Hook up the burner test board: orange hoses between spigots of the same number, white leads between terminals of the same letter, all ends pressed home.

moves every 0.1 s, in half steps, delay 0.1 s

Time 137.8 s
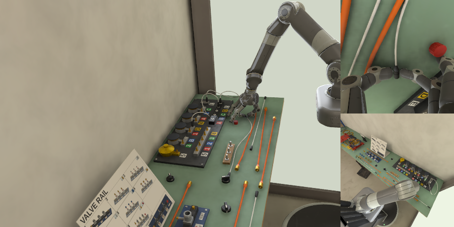C527 R583754706483597515402486483022t500475658i530602673m500520660r470602673e635599672

Ri500517488m500509500r500516489
Rt500495501i500512491r500511491
Rt500496501i500507494r500509492
R502498499r500504496
R503486498t500497500
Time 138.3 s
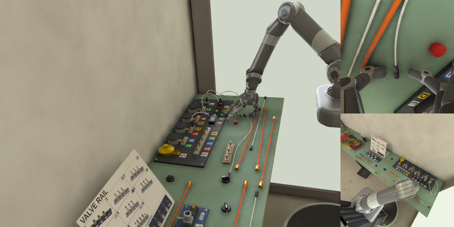C527 R582754706483598515402486483044t500465658i530623658m500532660r470619662e634599672

R505468497r500508493
R507450493t500501500r500505496
R510442490t500502500r500505496
R510440490e545462488
R509444492
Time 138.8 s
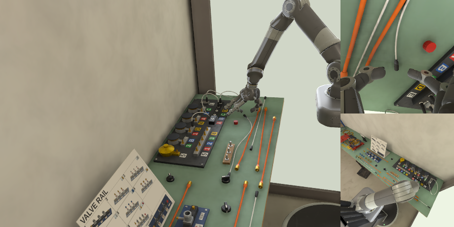C527 R585742704483597515402486483045t500464658i530624657m500532660r470624658e643590668

R508456494
R505470494r500502498
R501484497
hold
hold
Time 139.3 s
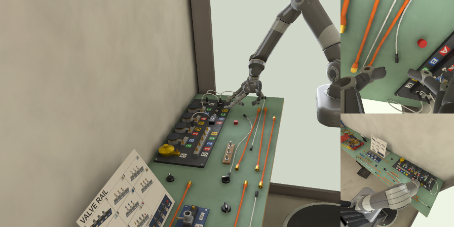C527 R586733703483597515402486483045t500464658i530624657m500532660r470623659e648585666

R496528491504496499500t500502500m500495500r500502498
R492552481507492500500t500510500m500489500
R488558479509492499500m500495500e424520481
R490552482509492499500t500506500m500494500
R494546487507494500500t500503500m500497500
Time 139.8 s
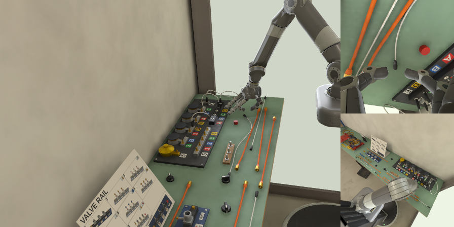C527 R584744699483597519403487478030t500472658i530624657m500525660r470622659e632589662

R493540497t500502500
R493536505t500503499
R497526509500500500500t500500499m500497499
R497518507t500506496i500496504m500488494r500499500
R498510504t500501499i500500501m500497499r500502498
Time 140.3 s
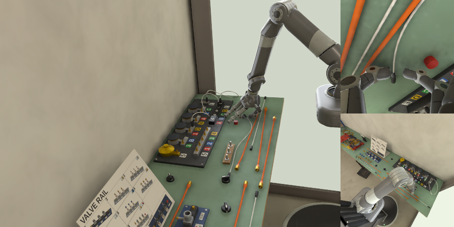C527 R583753700482596520404488476023t500474658i530624657m500521660r470622659e620595659

R501506502t500501500i500501499m500503501r500505496
R509502506502500496500r500505496
R512502511503500493500r500504496
R504502519501500494500t500499502i500503497e532508536
R495502525499500496500
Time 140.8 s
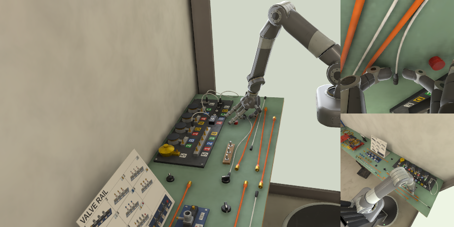C527 R584755701486597522404491475021t500477657i530622659m500521660r470623659e622597662

R491502530r500504496
R492502520
R494502509r500505496
hold
hold
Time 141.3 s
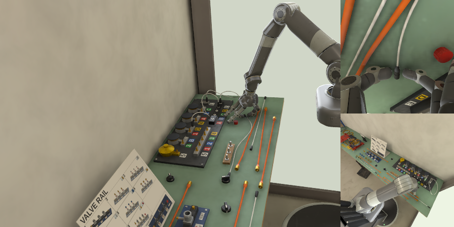C527 R583755706487597521403493475021t500477657i530622659m500521660r470623658e628599668

Rt500504501i500502498m500495500r500501499
R497504499
Rt500504500
Rt500503500i500503497m500495500
Rt500503500m500495500
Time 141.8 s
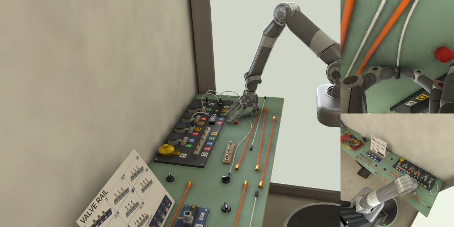C527 R583755707487597521403493476013t500481657i530621660m500517660r470625657e628599668

Rm500495500
Rt500503501m500495500
Rt500500501m500501500
R497502499t500500499i500503497m500497498r500498502
R497492499t500501499i500501499m500496497r500496504
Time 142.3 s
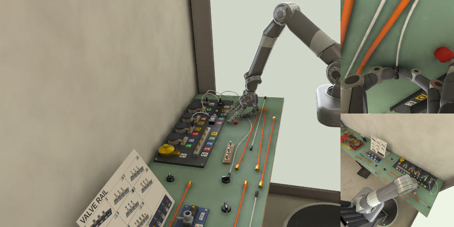C527 R583755706487597521403493475007t500483658i530621661m500513660r470625657e628599668

R497480499t500502499i500499500m500494498r500495504
R500462500501502502500r500496503
R507448503501506504500t500503499i500499500m500495498r500496503
R516440506502518511500t500504498i500499501m500494497r500492506
R528436512506530515500t500505498i500498502m500493496
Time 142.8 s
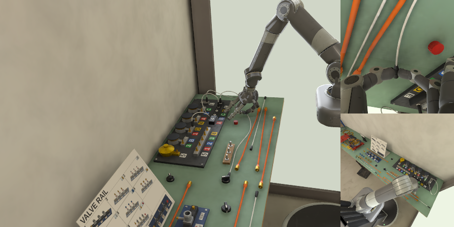C527 R583745707485596523403490479005t500482658i530614666m500511660r470619662e634590664

R536434517505536518500i500497502r500492506
R542434520505540521500t500506497m500491495r500492505
R549436525507542524500i500497502r500492505e479454420
R546434525506542527500t500507496i500497502m500489494r500492505e489460427
R548428528506546530500i500497502r500493504e508462441
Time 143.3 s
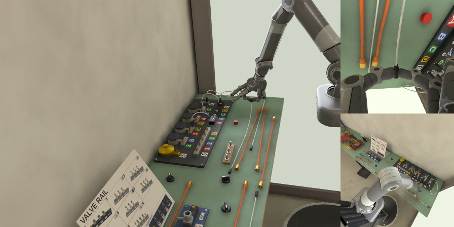C527 R594728712476591534405471513005t500483658i530610669m500511660r470606671e632576645

R549432525503544529500t500508496m500488494
R546438525503542529500m500487493
R540440523503540529500t500509495m500486492r500497501
R536436521501538530500t500510495i500498501r500497501
R532432519501538533500m500485491r500496502
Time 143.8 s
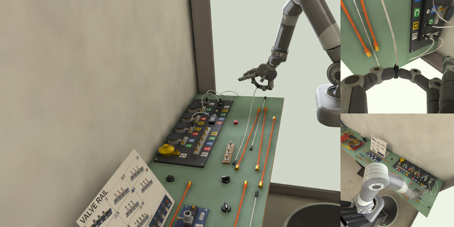C527 R606709720468581549431445547005t500483658i530607671m500511660r470599674e643567636

R520428518501538533500i500498501r500497501
R506426515501538533500i500497502r500497501
R495424513500536536500
R490424514500536536500
R490422514499536537500
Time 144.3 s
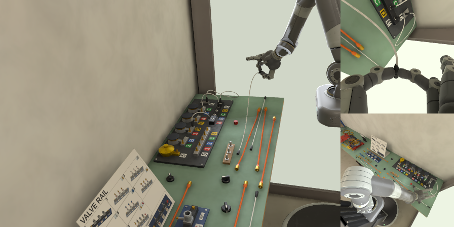C527 R609687725463569562475428565005t500483658i530603673m500511660r470595676e654560624

R486420512499534537500
R485418510500534539500
R483416511500532539500
R480416514500532539500
R473418511501532540500
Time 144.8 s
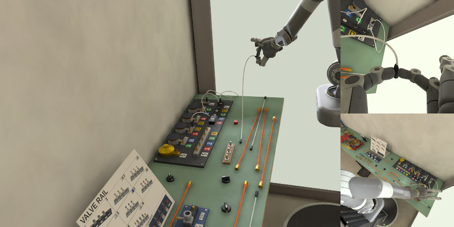C527 R605664728462556574524429566005t500483658i530603673m500511660r470595676e664556613

R453444498501528538500
R435474486500526536500
R419500477501526538500
R408522468502528542500
R399534462502526542500e404524522
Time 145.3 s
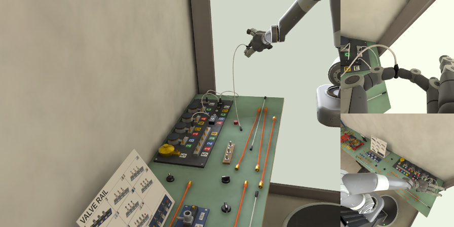C527 R588655725465542584565446554005t500483659i530603673m500511660r470595676e656558614

R394540461504524541500
R398548461503522539500
R409562463503518537500
R429582466503516532500
R456602474503514529500
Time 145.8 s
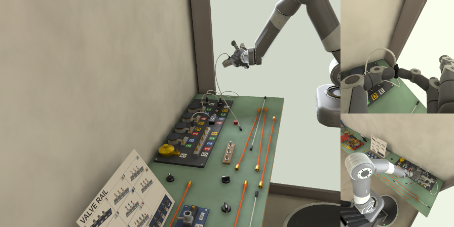C527 R562669715471528591590475537005t500483659i530603673m500511660r470595676e624570618

R475612481504510527500
R483616482503508522500
R489618483502506518500
R488616482501504516500
R484614487501504512500
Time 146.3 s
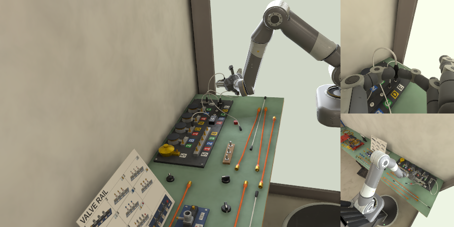C527 R555700710474520594596495528005t500483659i530603673m500511660r470595676e596597621

R479612495500504507500e437606511
R472602509499502506500e454598522
R461580529i500501499m500487492
R458558538t500510494m500485492
R464544539500500500500
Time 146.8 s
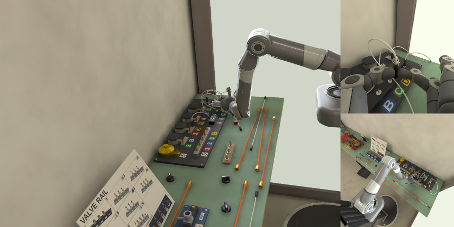C527 R547727713475518595597501525005t500483658i530603673m500511660r470595676e584622626

R476536529i500498501
R488530515i500497502
R497518507
R499506503t500509494i500498501m500487492r500499501
Rt500506496i500499500m500492495
